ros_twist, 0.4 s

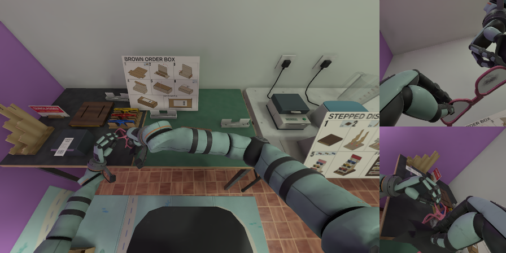R 395 205 896, 9 24 -97, 57 78 25, 0, tips 11 30 105, 18 40 105, 4 39 105. L 436 307 873, 83 -56 2, -5 -11 -99, 0, tips 13 -34 104, 18 -44 106, 4 -45 105. Base. Head 0 45. Camera 150 0 1339, 59 0 -81, 0 -100 0

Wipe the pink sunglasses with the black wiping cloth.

right_twist: {linear: {x: 0.052, y: 0.078, z: -0.025}, angular: {x: 0.00, y: 0.00, z: 0.00}}
right_gripper: {position: 0.000}
right_thumb: {thumb_x: 0.000, thumb_y: 0.000, thumb_z: 0.000}
right_index: {index_x: 0.000, index_y: 0.000, index_z: 0.000}
right_middle: {middle_x: 0.000, middle_y: 0.000, middle_z: 0.000}
left_twist: {linear: {x: 0.000, y: 0.000, z: 0.000}, angular: {x: 0.00, y: 0.00, z: 0.00}}
left_gripper: {position: 0.001}
left_thumb: {thumb_x: 0.000, thumb_y: 0.000, thumb_z: 0.000}
left_index: {index_x: 0.000, index_y: 0.000, index_z: 0.000}
left_middle: {middle_x: 0.000, middle_y: 0.000, middle_z: 0.000}
cmd_vel: {linear: {x: 0.000, y: 0.000}, angular: {z: 0.000}}
head: {pan: 0.00, tilt: 0.00}
